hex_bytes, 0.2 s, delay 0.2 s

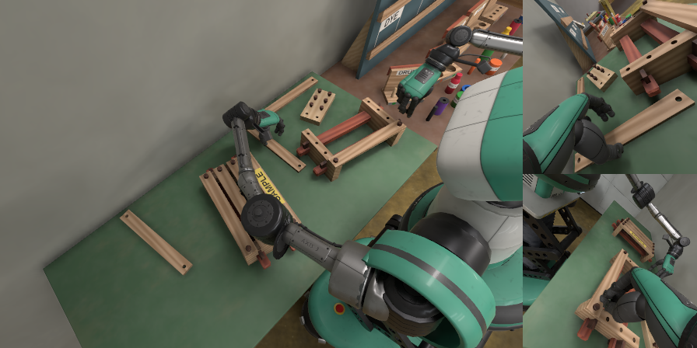R 417 674 624, 0 100 1, -80 1 -60, 0, tips 16 47 122, 25 52 126, 5 50 124, -10 42 59, -21 41 54. L -9 776 622, 4 100 4, -72 6 -69, 48, tips 15 -15 124, 24 -78 126, 6 -78 125, -10 -40 66, -21 -39 60. Base. Camera 828, -5 85 52, 100 6 0

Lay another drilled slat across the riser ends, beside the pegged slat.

800800800800800800FFF8027F48008008008007F180D8048027FF80D8008008008038108A67F97FB8147EE800800800800800800800800800800800800800800800800800800
